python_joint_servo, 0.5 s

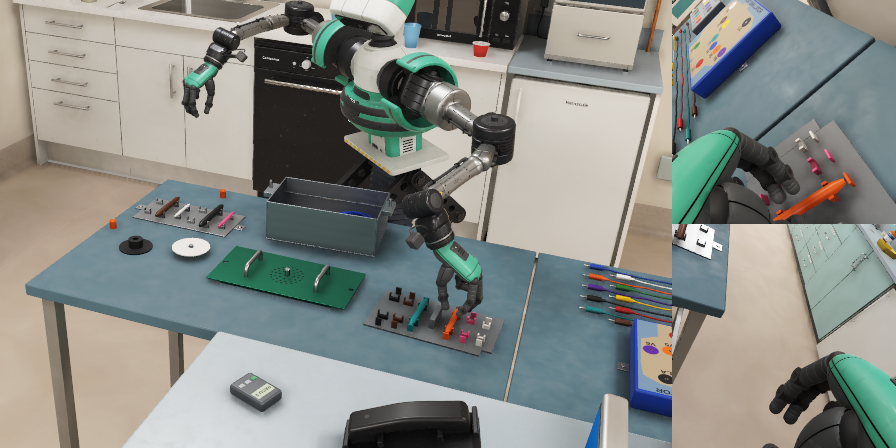R joints 45 97 -38 125 83 -52 20, 449 -330 972, -1 0 -100, 97 26 0, 25, tips 15 27 125, 24 67 126, 6 66 125, -10 40 66, -21 39 60. L joints 117 95 -117 70 60 -94 108, 291 750 899, 3 -6 -100, 66 -75 7, 16, tips 14 -31 125, 23 -62 126, 6 -62 125, -10 -41 66, -21 -39 59. Torso joints 236. Base. Camera 1170 1825 1750, -43 -78 -45, -89 46 6
right.servo_j([0.790, 1.700, -0.655, 2.184, 1.456, -0.901, 0.350])
right.gripper.move(0.025)
right.move_thumb(0.015, 0.027, 0.125)
right.move_index(0.024, 0.067, 0.126)
right.move_middle(0.006, 0.066, 0.125)
right.move_ring(-0.010, 0.040, 0.066)
right.move_little(-0.021, 0.039, 0.060)
left.servo_j([2.050, 1.650, -2.040, 1.226, 1.042, -1.638, 1.890])
left.gripper.move(0.016)
left.move_thumb(0.014, -0.031, 0.125)
left.move_index(0.023, -0.062, 0.126)
left.move_middle(0.006, -0.062, 0.125)
left.move_ring(-0.010, -0.041, 0.066)
left.move_little(-0.021, -0.039, 0.059)
torso.move(0.236)
base.move(0.000, 0.000, 0.000)

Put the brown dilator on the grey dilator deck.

right.servo_j([0.791, 1.700, -0.654, 2.185, 1.458, -0.902, 0.349])
right.move_thumb(0.015, 0.026, 0.125)
right.move_index(0.024, 0.068, 0.126)
left.servo_j([2.143, 1.741, -2.017, 1.596, 0.912, -1.726, 1.808])
left.move_thumb(0.015, -0.032, 0.125)
left.move_index(0.024, -0.062, 0.126)
left.move_middle(0.006, -0.063, 0.125)
left.move_little(-0.021, -0.039, 0.060)
